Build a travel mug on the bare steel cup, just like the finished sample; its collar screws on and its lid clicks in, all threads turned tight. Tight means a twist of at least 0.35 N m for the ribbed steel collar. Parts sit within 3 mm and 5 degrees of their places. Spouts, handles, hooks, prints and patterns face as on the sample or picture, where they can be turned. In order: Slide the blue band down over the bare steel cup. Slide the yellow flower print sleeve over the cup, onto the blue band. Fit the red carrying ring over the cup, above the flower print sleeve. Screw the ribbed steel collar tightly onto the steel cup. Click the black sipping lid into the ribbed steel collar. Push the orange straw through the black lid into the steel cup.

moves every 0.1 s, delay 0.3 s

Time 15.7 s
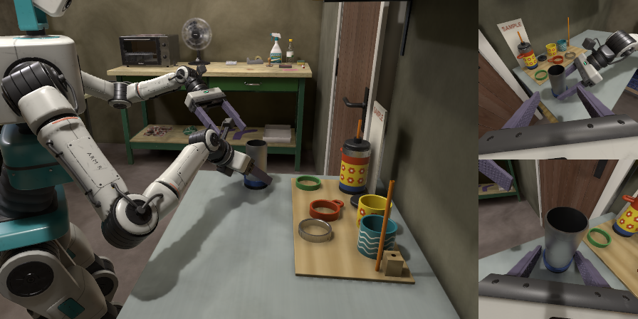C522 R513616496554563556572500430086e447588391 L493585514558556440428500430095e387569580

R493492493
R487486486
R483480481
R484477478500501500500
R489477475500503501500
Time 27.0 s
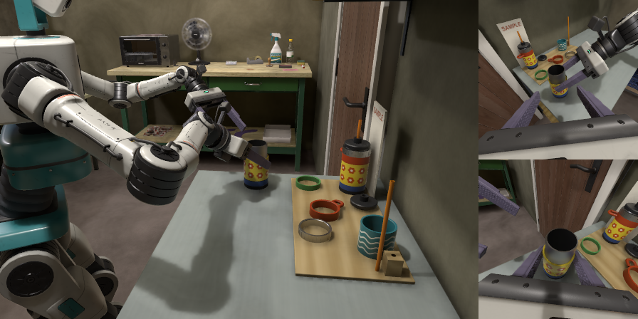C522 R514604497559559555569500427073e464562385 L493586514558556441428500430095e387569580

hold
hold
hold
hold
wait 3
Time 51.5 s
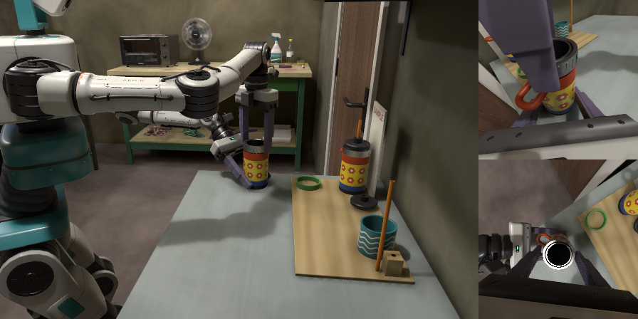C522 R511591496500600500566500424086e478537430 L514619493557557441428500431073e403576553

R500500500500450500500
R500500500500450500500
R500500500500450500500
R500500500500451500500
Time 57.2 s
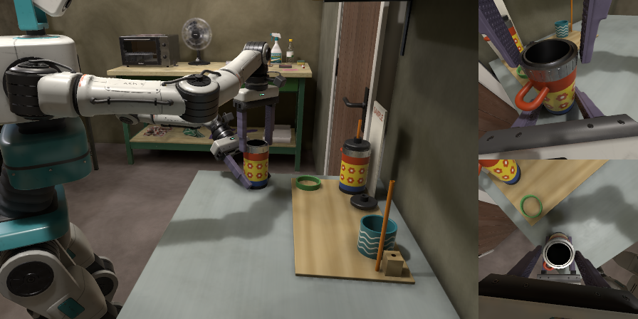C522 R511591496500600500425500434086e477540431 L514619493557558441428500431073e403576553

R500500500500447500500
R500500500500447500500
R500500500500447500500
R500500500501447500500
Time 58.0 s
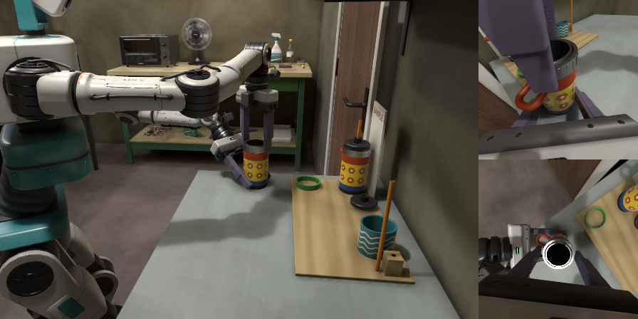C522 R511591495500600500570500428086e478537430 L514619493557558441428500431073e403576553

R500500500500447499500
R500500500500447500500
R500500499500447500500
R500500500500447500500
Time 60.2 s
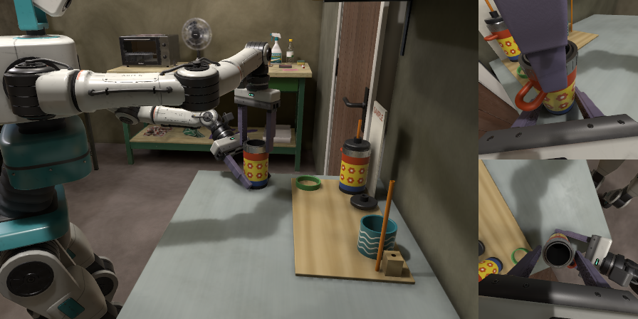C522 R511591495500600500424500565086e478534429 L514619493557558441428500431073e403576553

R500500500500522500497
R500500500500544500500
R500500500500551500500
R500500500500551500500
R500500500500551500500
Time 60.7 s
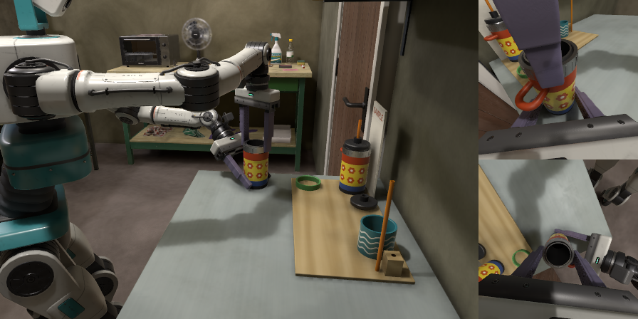C522 R511591495500600500434500575075e478534429 L514619493557558441428500431073e403576553

R500500500500552500500
R500500500500552500500
R500500501500551500500e500504503
R500500501500551500500
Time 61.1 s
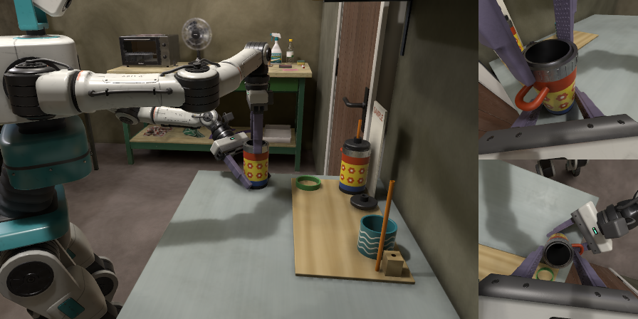C522 R511592495500600500505500600075e478535429 L514619493557558441428500431073e403576553

R500500500500551500500
R500500500500552500500
R500500500500552500500
R500500500501551500500
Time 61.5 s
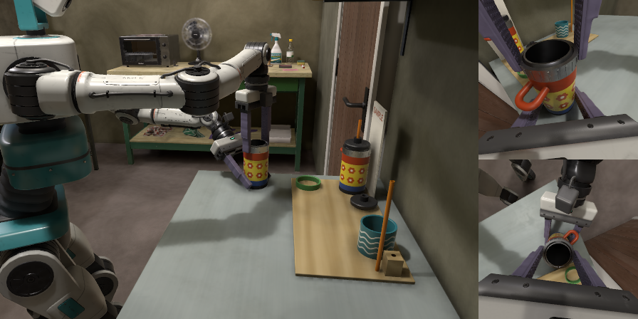C522 R511592495500600500575500567075e478536430 L514619493557558441428500431073e403576553

R500500500501551500500
R500500501500552500500
R500500501500552500500
R500500501501552500500
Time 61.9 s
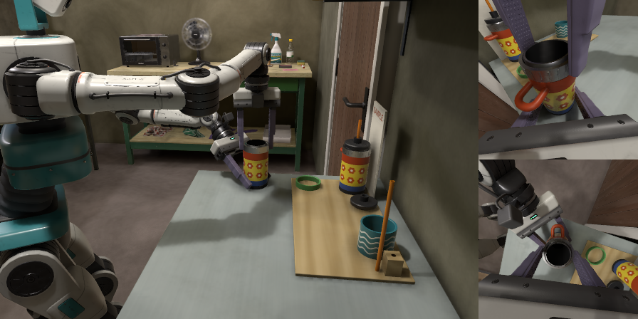C522 R511592495500600500600500495075e478537429 L514619493557558441428500431073e403576553

R500500500501552500500
R500500500501551500500
R500500501501550500500
R500500501501542500500
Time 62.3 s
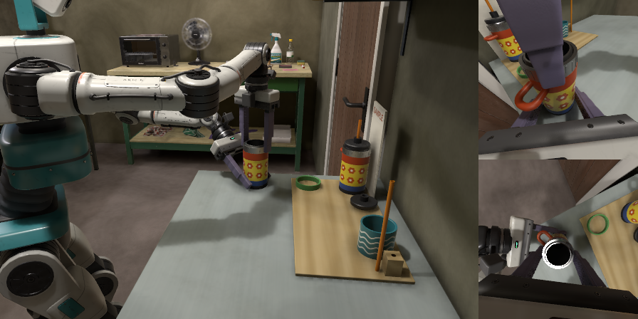C522 R511592495500600500566500425075e478537430 L514619493557558441428500431073e403576553

R500500501501531500500
R500500501501517500500
R500500501500508500506
hold
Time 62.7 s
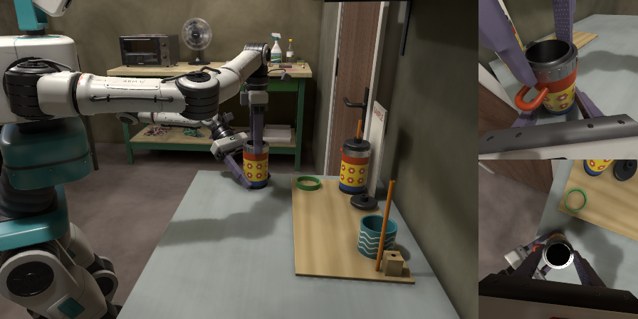C522 R511592495500600499501499400075e478538430 L514619493556558441427500431073e403576553

hold
hold
hold
hold
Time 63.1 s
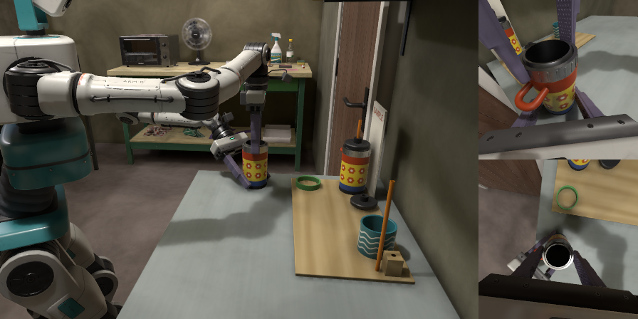C522 R512592495500600499488499401075e478538430 L513619493555557439426500433073e403576553

R499501500501502501511
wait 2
L502500500500497500500
R500500500
L500500501
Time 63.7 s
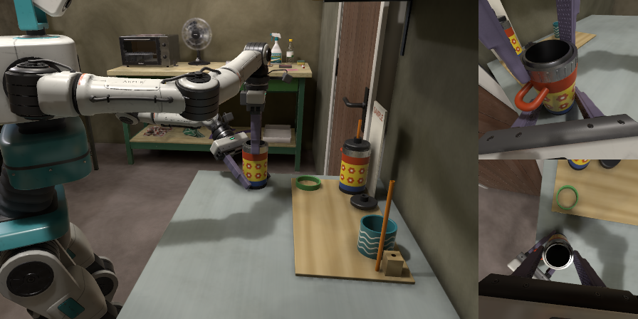C522 R511592495500600500488500401085e478539430 L513619493556557440427500432073e403576553

hold
hold
R500493500
R501487500500500499500
R507483496500498497500
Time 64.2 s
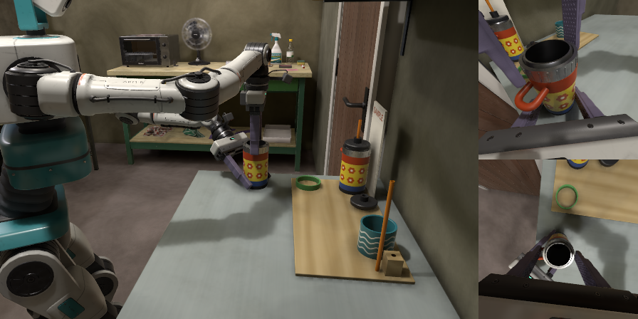C522 R511592495500600500486500401086e478539430 L514619493557558441428500430073e403576553

R515483491501496495500
R527494485503493491500
R537506480503489487500
R541511477503488486500
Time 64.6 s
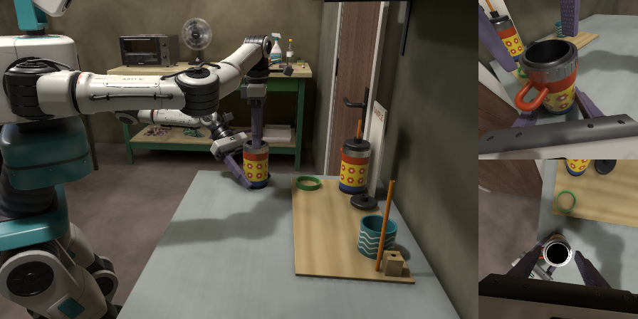C522 R514586494503600501488501401086e478536430 L514619493557558441428500430073e403576553

R541511478504488486500
R541511479504488486500
R540511479504489485500
R539510479504489485500
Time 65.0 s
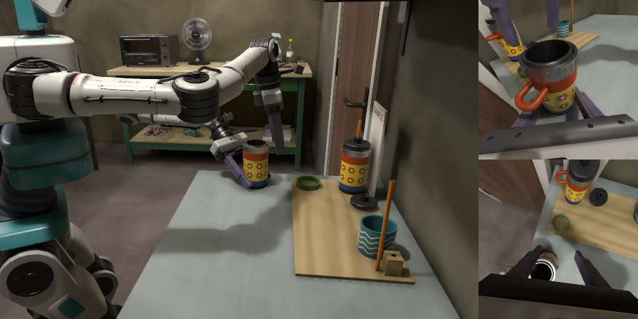C522 R527588487518598506502506400086e478537419 L514619493557558441428500430073e403576553

R539509479504488485500
R539509480504488485500
R538509480504489486500
R538509480504489486500
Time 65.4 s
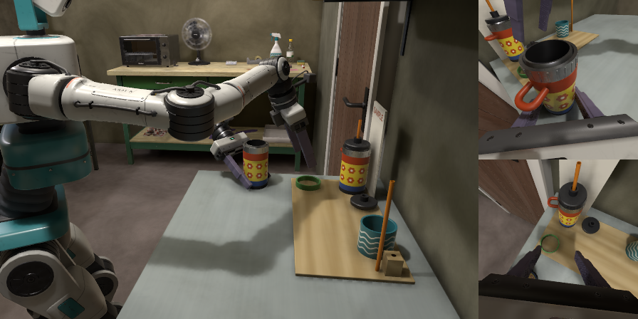C522 R547593476539590518524509403086e477541406 L514619493557558441428500430073e403576553

R539509480504488485500
R539509480504488485500
R538509480504489486500
R535512484503491488500
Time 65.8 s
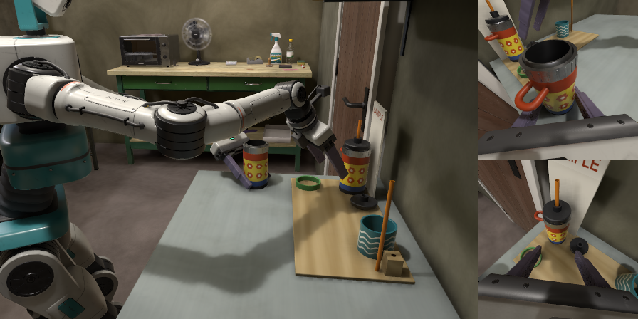C522 R564597467553579531543507410086e474546396 L514619493557558441428500430073e403576553

R529514490503493490500
R519513497502496494500
R510511501
R504507502
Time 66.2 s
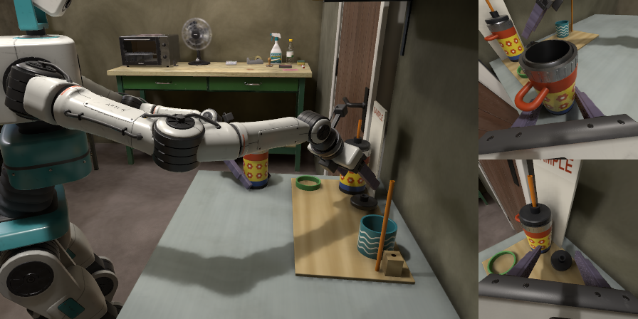C522 R580602459561566544558502418086e472551395 L514619493557558441428500430073e403576553

R501503501
hold
hold
hold
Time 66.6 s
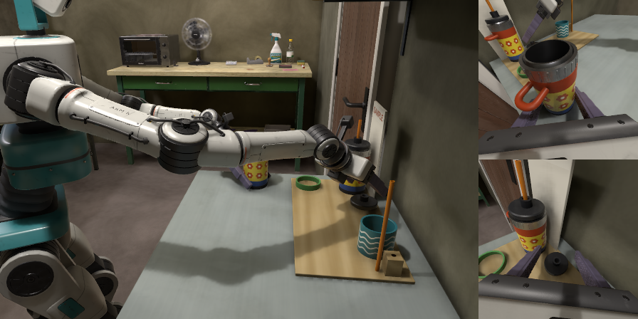C522 R584606459562563547560501420086e473555401 L514619493557558441428500430073e403576553

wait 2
R500505500500500499464
R500509500
R500512500500500500500
R500513500
R500513500
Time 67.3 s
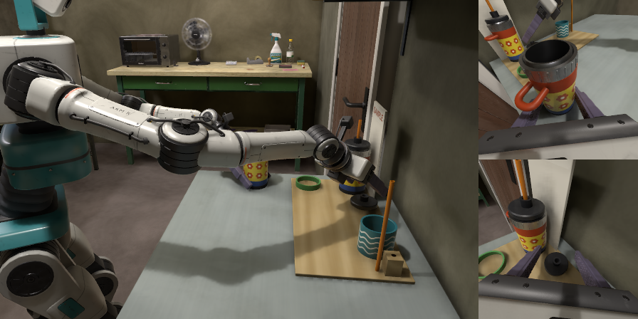C522 R584607459562563546560500420086e473555401 L514619493557558441428500430073e403576553

R500510500
R500505500
hold
hold
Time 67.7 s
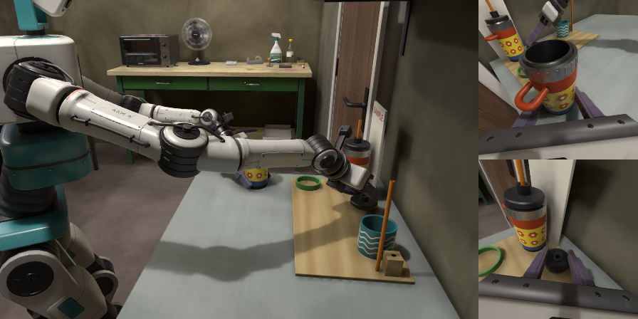C522 R584612459562563546560500420050e473558403 L514619493557558441428500430073e403576553

hold
R500501500500500500466
hold
hold
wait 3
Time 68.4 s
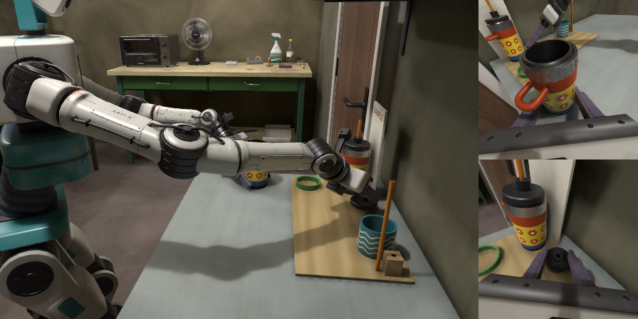C522 R584613459563562547560500420050e472558403 L514619493557558441428500430073e403576553

hold
R500501500499500501495
hold
hold
R500495500500500500500
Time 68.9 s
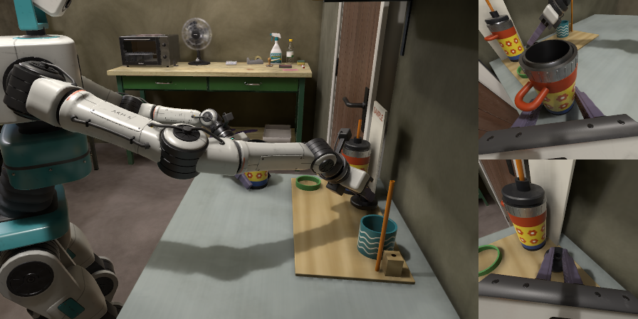C522 R584613459563562547560500420020e472558403 L514619493557558441428500430073e403576553

R498488501
R492478505
R482474511
R470474516
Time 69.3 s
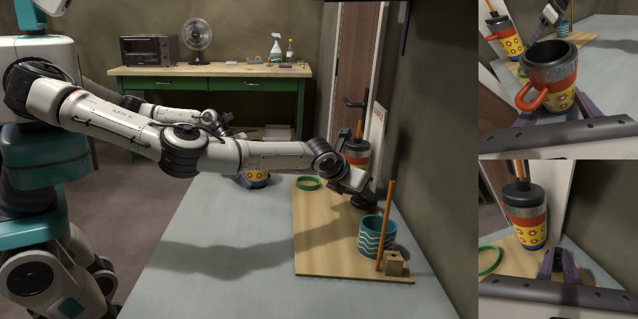C522 R584613459562563546560500420020e473558403 L514619493557558441428500430073e403576553

R461475520
R458475522501500501500
R459475523501501501500
R459476523
